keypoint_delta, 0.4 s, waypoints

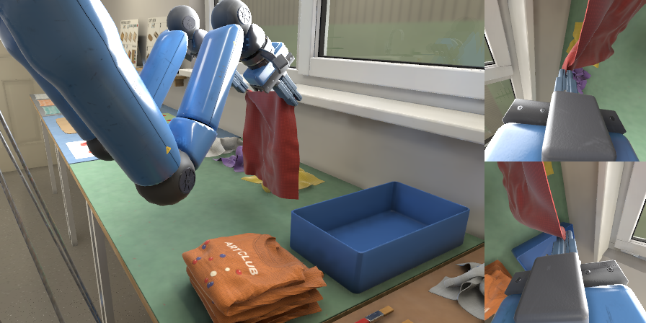R 112 136 849, 59 71 38, 60 -70 39, 5. L -3 135 1030, 60 71 38, -59 71 -38, 2. Base. Camera 1209, 0 32 95, 100 0 0

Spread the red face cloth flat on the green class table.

R490520489503497504497503500 L490520494503497504497503500 B500500500
